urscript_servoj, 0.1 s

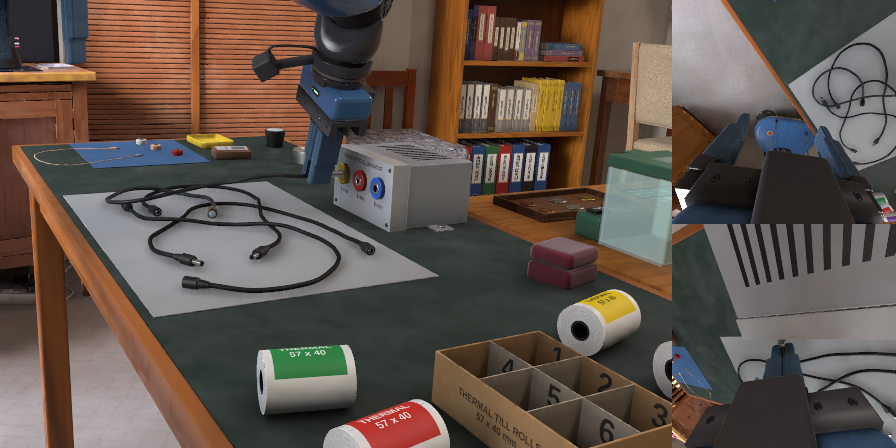R joints 5 40 40 16 -68 35, 696 -209 51, 23 24 -94, -66 -67 -34, 6. L joints -12 31 82 0 -113 12, 595 111 181, 0 0 -100, 0 -100 0, 94. Torso joints 725. Camera -208 -505 251, 92 28 -27, 30 -95 4
servoj([0.0855, 0.6950, 0.6984, 0.2863, -1.1874, 0.6137]) # right
rq_move(239) # right
servoj([-0.2034, 0.5416, 1.4242, -0.0002, -1.9656, 0.2038]) # left
rq_move(0) # left
set_torso([0.725])

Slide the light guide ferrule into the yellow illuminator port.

servoj([0.0948, 0.7201, 0.6564, 0.2887, -1.1659, 0.5994]) # right
rq_move(254) # right
servoj([-0.2043, 0.5411, 1.4257, -0.0001, -1.9667, 0.2042]) # left
